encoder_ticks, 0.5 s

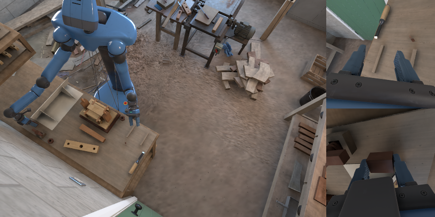R joints 19 66 32 12 -102 -1, 707 -386 866, -1 22 -98, -29 -94 -21, 52. L joints 33 16 132 11 -92 134, 535 467 990, 79 30 -54, -5 -84 -54, 60. Torso joints 532. Base. Camera 964 728 2443, -39 -5 -92, -23 97 5
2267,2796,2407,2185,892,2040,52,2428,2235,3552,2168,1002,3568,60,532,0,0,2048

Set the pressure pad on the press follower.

2264,2826,2378,2185,890,2044,42,2428,2235,3552,2168,1003,3568,60,532,0,0,2048
